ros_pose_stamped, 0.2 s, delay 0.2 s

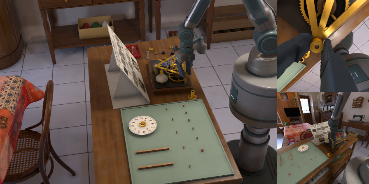R 402 -32 97, -8 -6 -99, -80 -59 10, 23. Base. Camera 554 1607 1242, 5 -79 -61, -100 -3 -5
pose: {position: {x: 0.4019, y: -0.0323, z: 0.0971}, orientation: {x: 0.891, y: -0.451, z: -0.024, w: 0.045}}
gripper: {position: 0.0230}
base: {forward: 0.0000, left: 0.0000, turn_left: 0.000}

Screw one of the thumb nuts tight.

pose: {position: {x: 0.4008, y: -0.0215, z: 0.0970}, orientation: {x: 0.586, y: -0.809, z: -0.042, w: 0.030}}
gripper: {position: 0.0000}
base: {forward: 0.0000, left: 0.0001, turn_left: 0.000}
